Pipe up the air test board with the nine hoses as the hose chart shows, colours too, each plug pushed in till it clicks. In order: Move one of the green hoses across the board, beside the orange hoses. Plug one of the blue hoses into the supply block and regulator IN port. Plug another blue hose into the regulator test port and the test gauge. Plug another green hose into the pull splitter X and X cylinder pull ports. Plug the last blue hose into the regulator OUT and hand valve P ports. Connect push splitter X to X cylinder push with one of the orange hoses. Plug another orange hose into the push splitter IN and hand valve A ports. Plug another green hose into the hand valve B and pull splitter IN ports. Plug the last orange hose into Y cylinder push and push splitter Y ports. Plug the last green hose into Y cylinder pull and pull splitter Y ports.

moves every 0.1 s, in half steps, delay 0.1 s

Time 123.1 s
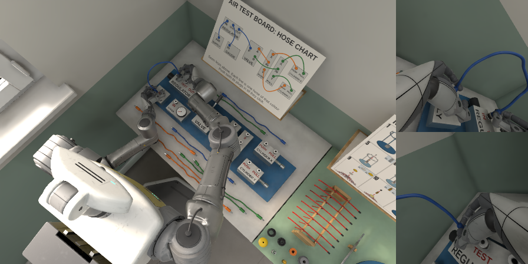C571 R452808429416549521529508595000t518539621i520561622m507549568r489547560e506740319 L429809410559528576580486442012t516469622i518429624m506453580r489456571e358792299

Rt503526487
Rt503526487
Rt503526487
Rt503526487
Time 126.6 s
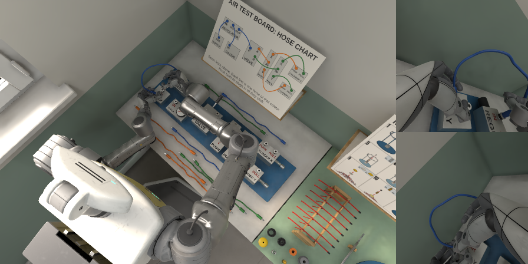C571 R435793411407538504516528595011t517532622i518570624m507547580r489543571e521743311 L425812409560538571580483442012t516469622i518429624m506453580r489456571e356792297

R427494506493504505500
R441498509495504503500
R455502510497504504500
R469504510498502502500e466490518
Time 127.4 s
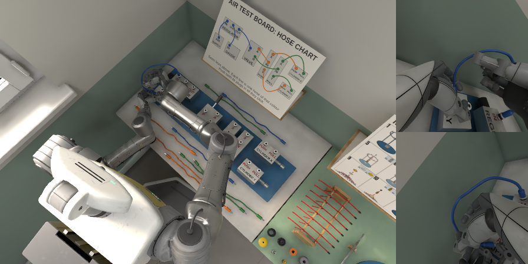C571 R415793415406534505517536592011t517532623i518570624m507547580r489543571e504748315 L425812409560538571580483442012t516469622i518429624m506453580r489456571e356792297

hold
hold
R491502496496500497500t500502500i500498500e491492506
R481506494493500493500t501504499i501496499e483486513
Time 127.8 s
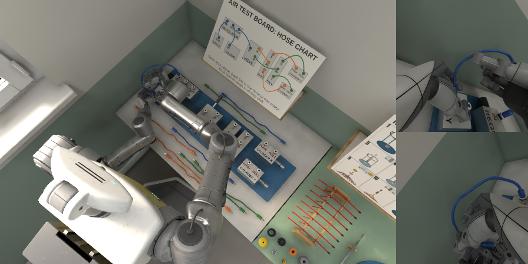C571 R415793415406534505518536592011t517532623i518570624m507547580r489543571e504748315 L425812409560538571580483442012t516469622i518429624m506453580r489456571e356792297

R474508495494500491500t500502500i500498500e479484516
R478510496494500491500e479484516
R484508497t500499500e483486513
R487506495e486490508
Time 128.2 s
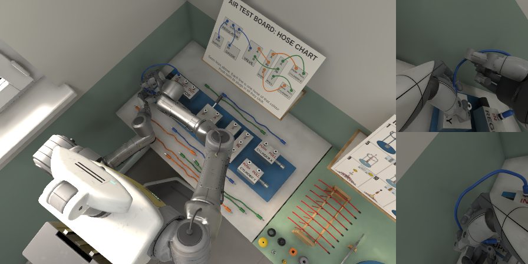C571 R411795414408539503520539590007t517534622i518568624m507547580r489543571e501745318 L425812409560538571580483442012t516469622i518429624m506453580r489456571e356792297

Re493494505
hold
hold
hold
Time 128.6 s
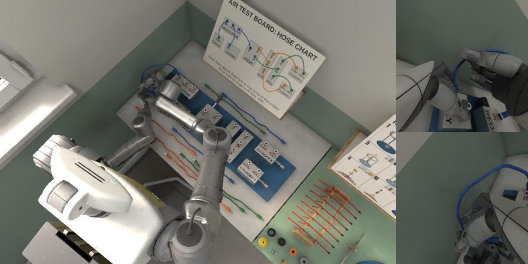C571 R409796414408540503520539590008t517534622i518568624m507547580r489543571e499744319 L425812409560538571580483442012t516469622i518429624m506453580r489456571e356792297

Rt501503500i501496500
Rt501505500i501495500
Ri501494500
Rt501505500i501494500
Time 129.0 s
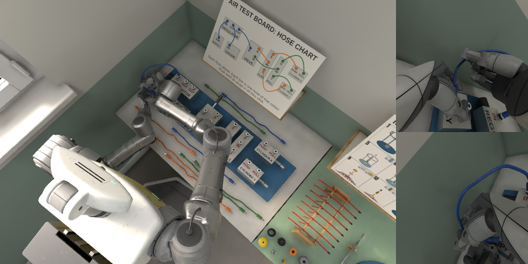C571 R409796414408540503520539590002t517537622i519564624m507547580r489543571e499744319 L425812409560538571580483442012t516469622i518429624m506453580r489456571e356792297

Rt501505500i500494500
Rt501505500i500494499
Rt501505500i501494499
Rt501503500i501496499
Rt501507497i501493496m500500499
Rt501513495i502487493m500500496r500500497
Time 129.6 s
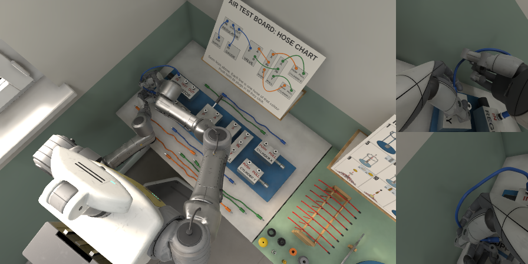C571 R409796414408540503520539590000t518540624i519559626m507547580r489543571e499744319 L425812409560538571580483442012t516469622i518429624m506453580r489456571e356792297

Rt502517493i503483490 Li499500500
Rt502516493m500500497r500500497
Rt502516493i503484491m500500497r500500497
Rt502515493m500500497r500500497
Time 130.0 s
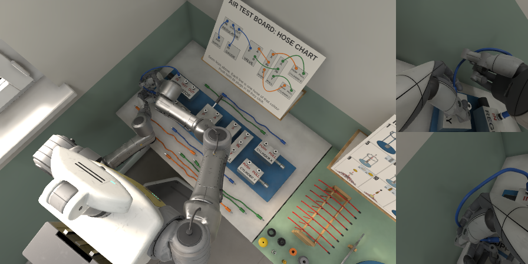C571 R409796414408540503520539590000t518541623i520558625m507547576r489543568e499744319 L425812409560538571580483442012t516469622i518429624m506453580r489456571e356792297

Rt502515494m500500497r500500497
Rt502515494m500500497r500501497
Rt502515494m500500497r500501497
R503496493t501514494i502486492m500500497r500501497
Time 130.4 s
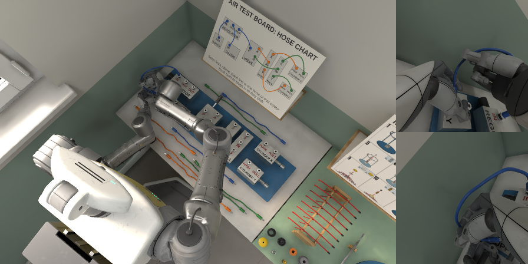C571 R409796414408540503520539590000t518542623i520557624m507548572r489544564e499744319 L425812409560538571580483442012t516469622i518429624m506453580r489456571e356792297

R511492486504500499500t501513495i502487493m500500497r500501498e518508489
R523488478509502498500t501513495m500501498e534514482
R528484473511502498500t501512495i498488493r500502499
R534482474513500498500t501512495m500501499
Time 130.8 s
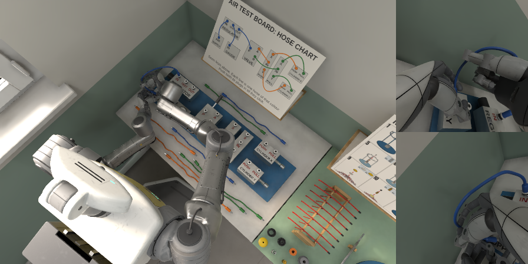C571 R411795412409541504521536591000t518541623i525556624m507548568r489545561e503746316 L425812409560538571580483442012t516469622i518429624m506453580r489456571e356792297

R535478476515500499500t501512496
R532478482516500499500t501512496i502490495
R529480489515500499500t501512496
R524482494513500498500t501512496
